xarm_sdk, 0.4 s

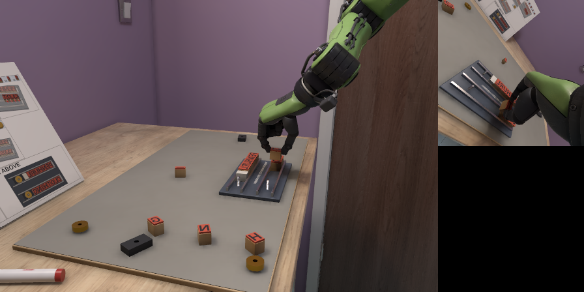R 235 -463 81, -26 -18 -95, 49 -87 3, 9, tips 15 30 124, 15 63 125, 6 45 63, -11 43 56. Base. Camera 847 25 320, -64 -71 -29, -74 67 0
arm.set_servo_cartesian([235.2, -463.3, 80.8, 178.0, 18.7, 28.8])
arm.set_gripper_position(79)
arm.move_thumb(15.5, 30.0, 123.9)
arm.move_index(15.2, 63.0, 125.1)
arm.move_middle(6.4, 44.7, 63.0)
arm.move_ring(-10.8, 42.9, 55.6)
base.move(0.0, 0.0, 0.0)

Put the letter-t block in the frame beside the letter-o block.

arm.set_servo_cartesian([233.9, -463.6, 80.9, 178.0, 18.6, 28.8])
arm.set_gripper_position(0)
arm.move_thumb(17.7, 49.4, 117.2)
arm.move_index(18.1, 44.9, 118.8)
arm.move_ring(-10.8, 42.9, 55.5)
base.move(0.0, 0.0, -0.1)
